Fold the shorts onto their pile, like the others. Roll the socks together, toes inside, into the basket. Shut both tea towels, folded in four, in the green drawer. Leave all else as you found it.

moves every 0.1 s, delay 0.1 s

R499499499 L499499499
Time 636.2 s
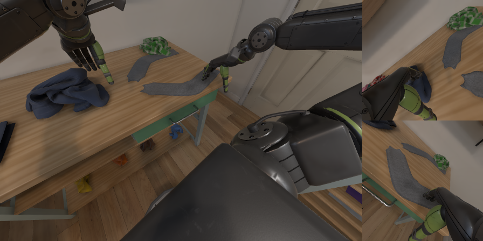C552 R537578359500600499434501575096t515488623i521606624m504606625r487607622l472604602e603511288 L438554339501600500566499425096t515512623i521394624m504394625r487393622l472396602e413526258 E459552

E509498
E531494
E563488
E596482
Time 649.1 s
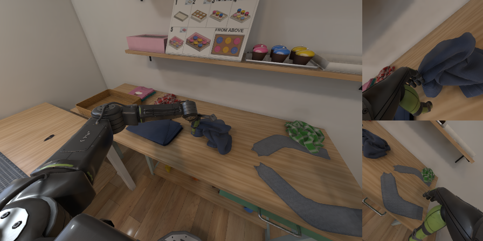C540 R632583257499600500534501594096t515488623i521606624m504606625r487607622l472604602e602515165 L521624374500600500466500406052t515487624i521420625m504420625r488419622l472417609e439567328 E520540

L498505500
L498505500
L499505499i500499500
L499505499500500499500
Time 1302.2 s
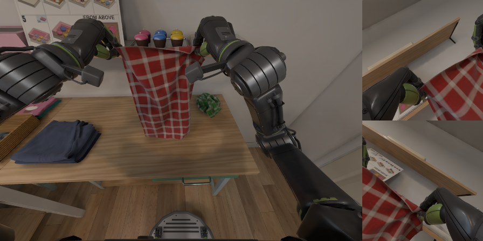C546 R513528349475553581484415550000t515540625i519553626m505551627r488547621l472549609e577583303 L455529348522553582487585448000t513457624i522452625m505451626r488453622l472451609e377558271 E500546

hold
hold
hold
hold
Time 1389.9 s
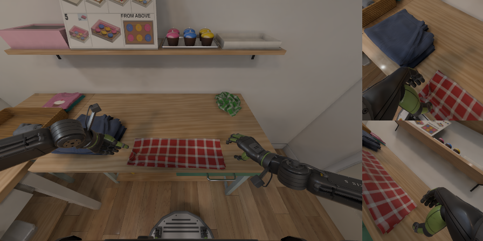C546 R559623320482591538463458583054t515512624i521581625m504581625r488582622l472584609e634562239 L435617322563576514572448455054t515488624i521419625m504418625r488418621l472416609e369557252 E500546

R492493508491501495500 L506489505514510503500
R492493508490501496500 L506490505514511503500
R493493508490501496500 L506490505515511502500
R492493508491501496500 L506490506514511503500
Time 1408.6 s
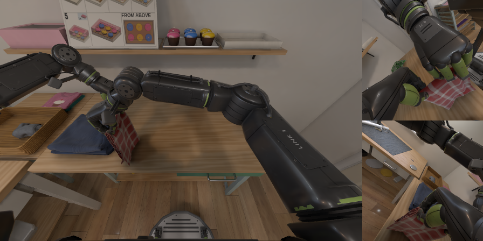C546 R437585315487599500401487503000t514536625i522551625m505552626r487549623l472548609e542550310 L438585344500600500400500502000t514462625i521449626m502449626r488453621l472451610e384543280 E500546

hold
hold
hold
hold
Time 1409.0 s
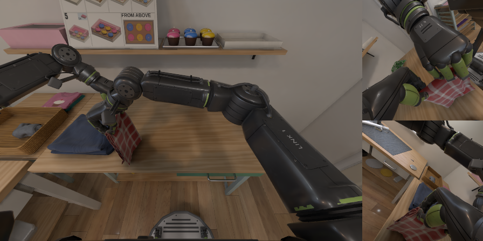C546 R437585315487599500401487503000t514536625i522551625m505552626r487549623l472548609e542550310 L438585344500600500400500502000t514462625i521449626m502449626r488453621l472451610e384543280 E500546

hold
hold
hold
hold
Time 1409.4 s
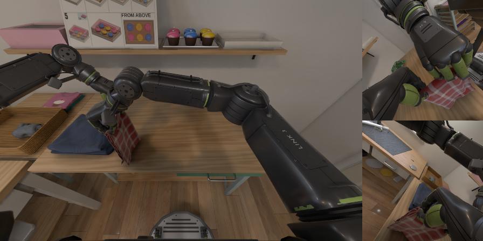C546 R437585315487599500401487503000t514536625i522551625m505552626r487549623l472548609e542550310 L438585344500600500400500502000t514462625i521449626m502449626r488453621l472451610e384543280 E500546

hold
hold
hold
hold
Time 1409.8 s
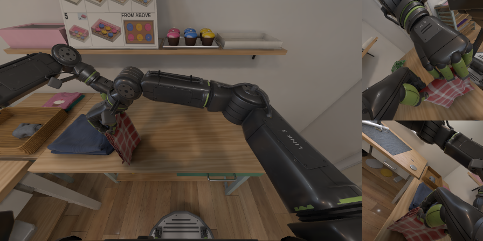C546 R437585315487599500401487503000t514536625i522551625m505552626r487549623l472548609e542550310 L438585344500600500400500502000t514462625i521449626m502449626r488453621l472451610e384543280 E500546

R499496499500500502500 L499496500
R496494500500500503500e499494499 L497494500
R495493500500500503500e496493499 L496492500500501499500
R494493499500500504500e497493499 L494493499
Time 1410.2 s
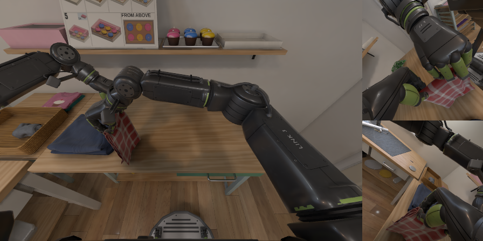C546 R436584315485599500401485503000t514536625i522551625m505552626r487549623l472548609e542549310 L437583344500600500400500502000t514462625i521449626m502449626r488453621l472451610e384543280 E500546

R490495499500500505500e496492498 L490495499
R486498500500500505500e491494497 L485498500
R484498499501500506500 L483498500
R484499499501500506500 L483498499
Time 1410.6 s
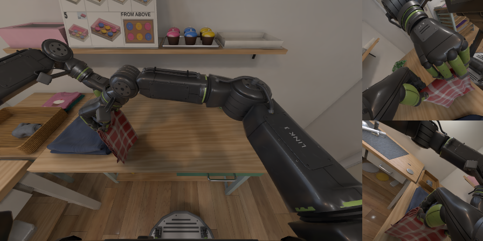C546 R430581316478598500403478503000t514536625i522551625m505552626r487549623l472548609e539545309 L431581344501600500400501503000t514462625i521449626m502449626r488453621l472451610e383543279 E500546

R487501499500500505500 L486500499
R491502499m499489494 L490502499
R498505499500501502500 L498505499
R505508498i497482491 L506508499500500501500e500501500
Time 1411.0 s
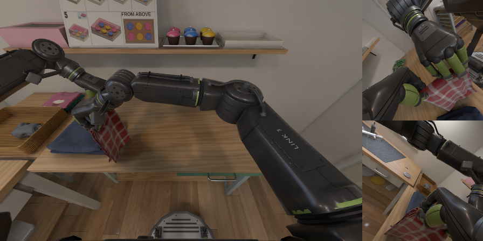C546 R425582316473596500404473503000t514536625i522551625m504552626r487549623l472548609e537547308 L426582344501600500400501503000t514462625i521449626m502449626r488453621l472451610e383544278 E500546

R514510498 L515510499e502499503
R521512498 L521512499500500502500
R527518498500500501500 L527517498501500505500
R529521498500500502500 L530521498501500507500
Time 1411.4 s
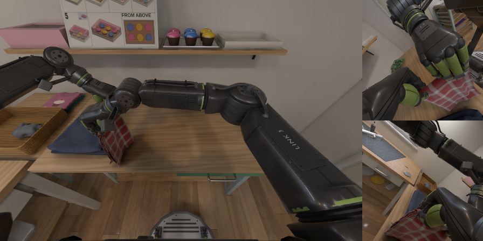C546 R429588316472596501404472503000t514537625i523551625m502551625r487548623l472548609e542550310 L431587344499600500400499503000t514462625i521449626m502449626r488453621l472451610e383545279 E500546

R529523498500500502500e529523503 L530522498500500507500e506503507
R527522498500500503500e528523501 L528522498500500506500e511501514
R526522498500500503500e528521499 L526521499500500507500
R525523498500499503500e526518498 L526522499501500507500
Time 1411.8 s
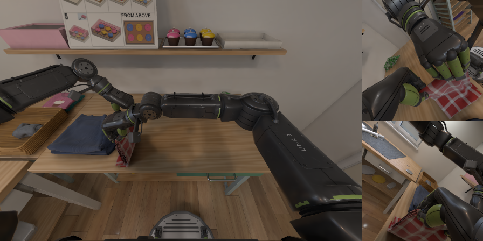C546 R442599315467595501406467503000t514537625i523551625m502551625r487548623l472548609e558560311 L443599343488599500401488503000t514462625i521449626m502449626r488453621l472451610e388545285 E500546

R525522498500499504500 L526521498501500507500
R526523498500500504500 L526522498500500507500
R526522498500500503500 L526521498501500507500
R526522498500500503500 L526522498501500507500
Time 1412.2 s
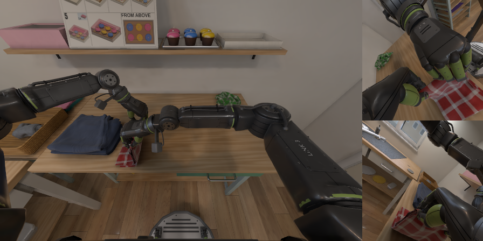C546 R451607315463593501407463503000t514537625i523551625m502551625r487548623l472548609e567566310 L453607343478598500402478503000t514462625i521449626m502449626r488453621l472451610e393546290 E500546

R525522498500500503500 L526522498500500506500
R526523498500500503500t505535483 L526522499500500506500
R526523498500500503500 L526522499501500507500
R525522498500500504500 L526521499501500507500e529501518
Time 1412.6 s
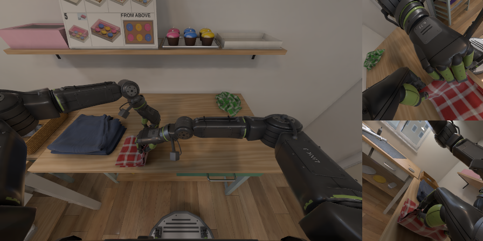C546 R462617315458591501409458503000t514537625i523551626m502552625r487548623l472548609e578574305 L463618343469595500405469503000t514462625i521449626m502449626r488453621l472451610e401548297 E500546

R524521498500500504500i496481491m503489495 L525520498501500507500
R523520498500500503500 L524519499501500508500
R522520497500500503500 L523520498500500508500
R522519498500500503500 L522519498500500508500
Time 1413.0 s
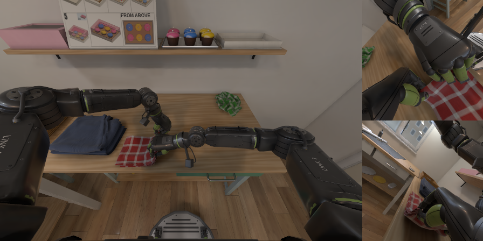C546 R471627314453589501412453503000t514537624i522551626m504552626r487548623l472548609e587581299 L473627343458591501409458503000t514462625i521449626m502449626r488453621l472451610e414549305 E500546

R522517498500500504500 L521516499501500507500
R520514498500500504500 L519513499501500506500
R516509498 L516508499501500504500
R511504498 L512503499
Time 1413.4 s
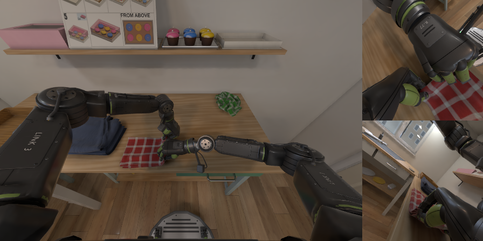C546 R480634314448586501414448503000t514537624i522551626m504552626r487548623l472548609e595592289 L482635342448586501414448503000t514462625i521449626m502449626r488453621l472451610e426552309 E500546

R505500498 L505500499
L501499499
hold
hold
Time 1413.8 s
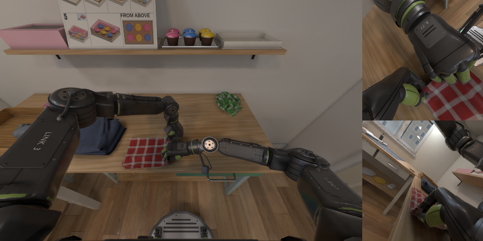C546 R483636314448585501415448503000t514537624i521551626m504552626r487548623l472548609e597594287 L485636342447585501415447502000t514462625i521449626m502449626r488453621l472451610e430553310 E500546

R501499499r500499499l500501500 L500499500500500499500t505464482m503511494
R502499499500499498500t504523490i499490495m500497496r499505500l499506501 L501499500500500498500t503476489i499511495m502503497r499493501l499494501
R502499499500499497500t502500498i500509500m500510499r500515500l498519501 L501498499500500498500t501500498i500492500m500490499r499484501l498484501
R501499499501500497500t501484500i499521500m500516500r500523500l499523500 L501498499500501498500t500517500i499481500m499477501r499474502l499478500
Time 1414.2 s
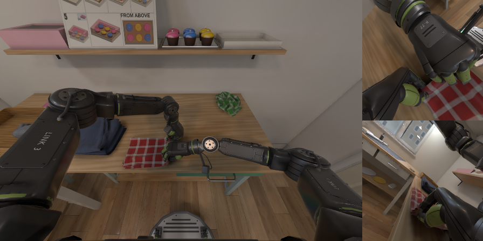C546 R484636314450586501414450502000t514538624i522552626m504554626r487552622l471553610e597592287 L486636342449586501414449502000t515461624i522447626m505446626r487449622l472447610e429554310 E500546

R501499499t501479501i499520500m500519500r500516500l501518499 L501499499500501497500t500521500i499479499m500481499r501482500l501483499
R502499500500500498500t500483501i499515500r501508499e500492505 L502499498m500488499r501492499
R502499499500500497500t500494500i500505500r501505499l502505499e500491506 L502499498500500498500t500507500m500497499r500496498l501494499
R502498500500500497500e500491506 L503499498500500497500t500501500i500499500r500497499
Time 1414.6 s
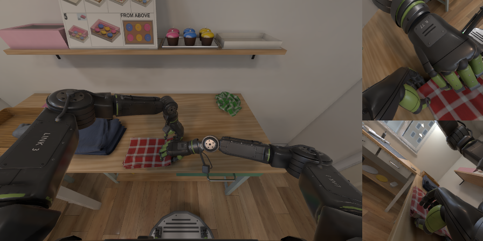C546 R485636314452588501412452502038t515520625i521573626m504572625r487570622l471574610e598590289 L486636342451587502413451503037t515479624i521427625m504427625r488428622l472428610e429554310 E500546

R503499499500500495500e500488507 L504499498499500495500e496501499
R505498499500500493500 L506498499499500492500
R507497498500500491500 L507498500500500491500
R508498499500500491500 L507498498500500490500
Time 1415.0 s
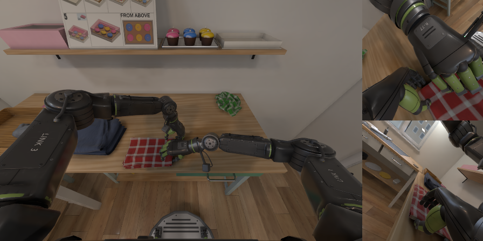C546 R487636314460592501408460502040t515519624i521574626m504574625r488574622l473576609e598582293 L489636342459591501409459503040t515480624i521426625m504426625r488425621l472424609e426555309 E500546

R507498499500500491500 L507498498500500490500
R508498498500500492500 L507498499500500491500
R510496499500500492500 L510497499500500492500
R513496499500500492500e503485503 L513496498500500493500
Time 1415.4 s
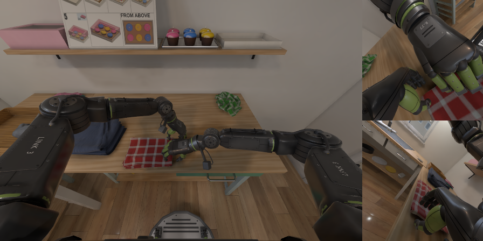C546 R491636314471596501404471502040t515519624i521574626m504574625r488574622l473576609e598577295 L493635342471596501404471503039t515480624i521426625m504426625r488425621l472424609e423558308 E500546

R513495498500500493500e504486502 L514495498500500493500
R513494498500500494500e504487501 L514494498500500493500
R512488498500500495500 L511488498500500494500
R511480499500500497500 L509480499500500494500
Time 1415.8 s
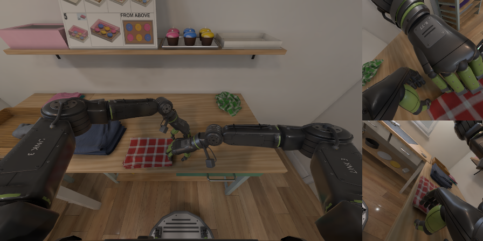C546 R498633314482598501402482502040t515519624i521574626m504574625r488574622l473576609e600570295 L499633342482598501402482504039t515480624i521426625m504426625r488425621l472424609e422560308 E500546

R509477498 L509477499500500494500
R509477498500500498500 L509477499500500494500e500493501
R509477499 L509477498500500495500
R509479499500500498500 L508479498500500495500
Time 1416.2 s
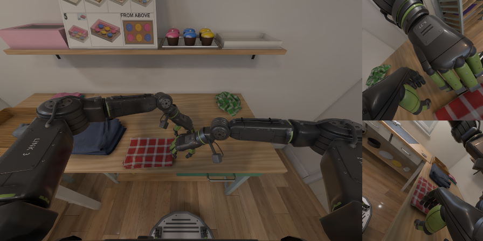C546 R502625313484599501401484502040t515519624i521574626m504574625r488574622l473576609e604565294 L503625342490600501401490504039t515480624i521426625m504426625r488425621l472424609e421558308 E500546

R505486498 L505486499
R502495499
hold
hold
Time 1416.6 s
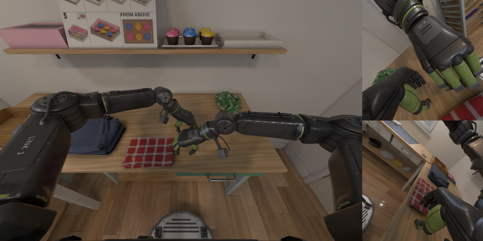C546 R505619314486599501401486502040t515519624i521574626m504574625r488574622l473576609e606562293 L506619342495600501400495503039t515480624i521426625m504426625r488425621l472424609e421556308 E500546

hold
hold
R498499498
L499499498
hold
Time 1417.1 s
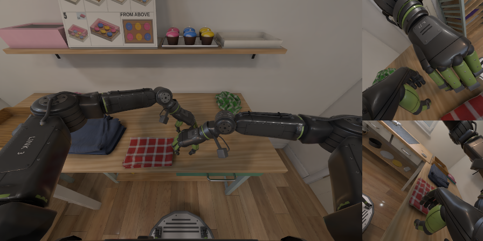C546 R504619313486599501401486502040t515519624i521574626m504574625r488574622l473576609e606562293 L506619342495600501400494504039t515480624i521426625m504426625r488425621l472424609e421556308 E500546

hold
hold
B501497500
B502490499
B504479499
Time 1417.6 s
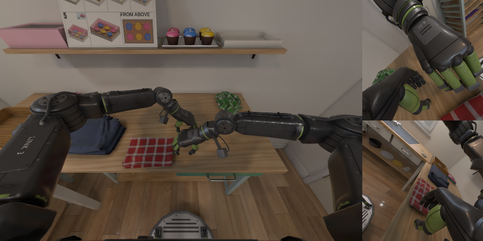C546 R504619313486599501401486502040t515519624i521574626m504574625r488574622l473576609e606562293 L506619342495600501400495504039t515480624i521426625m504426625r488425621l472424609e421556308 E500546

B506468498
B508458497
R505500500 L505499499 B510450497
B511445497
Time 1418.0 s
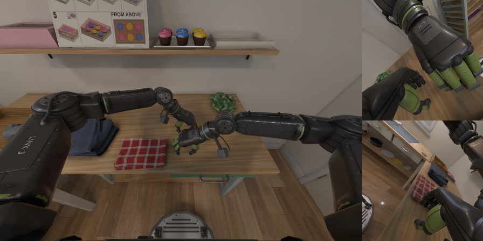C546 R505619314486599501401486502040t515519624i521574626m504574625r488574622l473576609e608562293 L507619342495600501400495504039t515480624i521426625m504426625r488425621l472424609e423556308 E500546

B511442497
B511442496
R498499498500500500500 B511444496
R499499498 B510448497
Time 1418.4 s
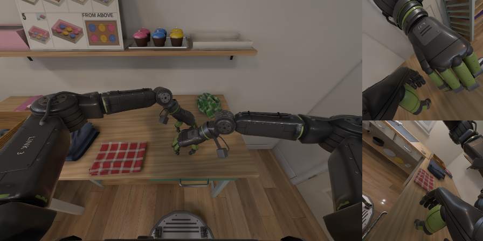C546 R504619313486599501401486502040t515519624i521574626m504574625r488574622l473576609e605562293 L506619342494600500400494503039t515480624i521426625m504426625r488425621l472424609e421556307 E500546

B509453497
B507461498
B506471498
B504482499
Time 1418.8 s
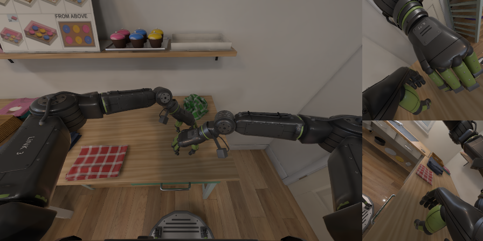C546 R503619313485599500401485502040t515519624i521574626m504574625r488574622l473576609e605562293 L505619341494600500400494504039t515480624i521426625m504426625r488425621l472424609e420556307 E500546

hold
hold
hold
hold
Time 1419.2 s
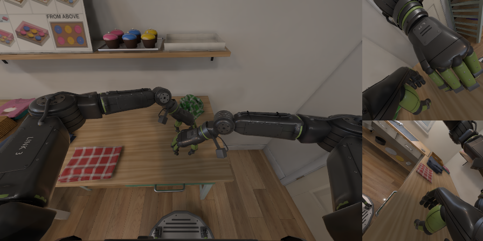C546 R504619313486599500401486502040t515519624i521574626m504574625r488574622l473576609e605562293 L505619341495600501400495503039t515480624i521426625m504426625r488425621l472424609e420556307 E500546

hold
hold
hold
hold
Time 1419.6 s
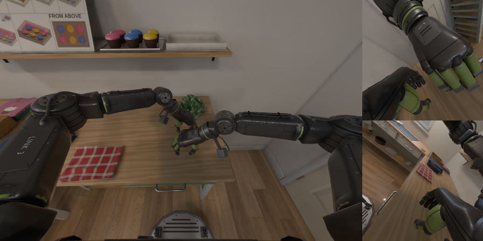C546 R504619313486599500401486502040t515519624i521574626m504574625r488574622l473576609e605562293 L506619342494600501400494504039t515480624i521426625m504426625r488425621l472424609e421556308 E500546

hold
R510496501500504501500t500496500i500504500m500504500r500504500l500504500e510497491 L499498504501494497500t500499500r500501500
R523494503501508503500e520495481 L500498509501487495500t500495500i500503500m500501500
R528493504501509503500 L501498511502484494500t500499500i500501500m500501500
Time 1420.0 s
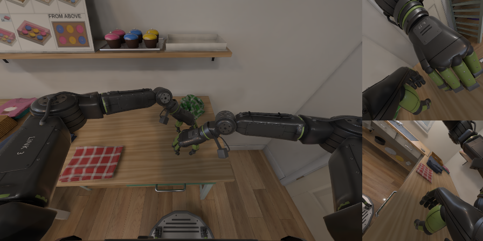C546 R506620314485599501401485505042t515519624i521575626m504575625r488575622l473577609e607562291 L506620342496600501400496500039t515480624i521426625m504426625r488425621l472424609e420556307 E500546

R528495503501509503500 L502499510502485494500t500495500i500502500m500502500
R527493504501509503500r500501500 L501497511502485494500t500502500i500499500m500501500
R526493504500509503500 L500498511502485494500
R526493504500509503500 L500498512502484494500
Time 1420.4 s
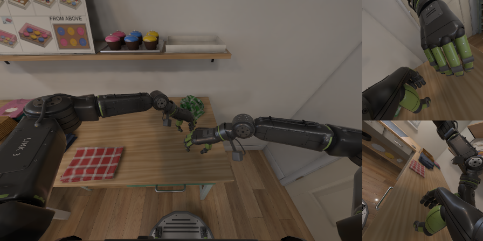C546 R518618316481598505404480518048t515516624i521578626m504578625r488578622l473580609e618562280 L507620348504600503403505477034t515476624i521428625m504427625r488426621l472424609e417556306 E500546

R527493504501509503500 L500498512502484494500
R527493504501509503500 L501497511502485494500e500492500
R526493504501510503500 L501498511502485494500e502493501
R526495505501510503500 L502500511503485494500e502498501
